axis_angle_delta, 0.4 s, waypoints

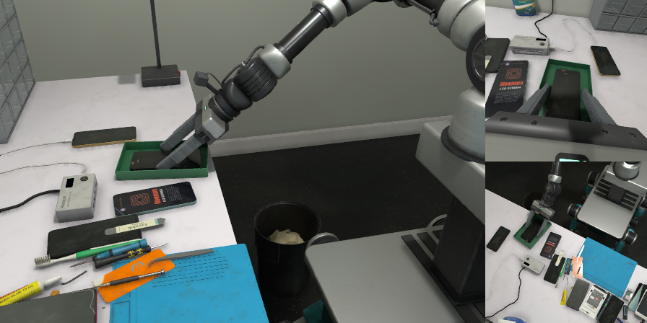R 566 -329 20, 74 -11 -66, -15 -99 0, 82. Camera 571 559 555, -17 -83 -54, -98 21 0

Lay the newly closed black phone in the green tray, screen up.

position: -0.2 0.0 0.6; rotation: -0.01 -0.08 1.00 0.5; gripper: 8.9
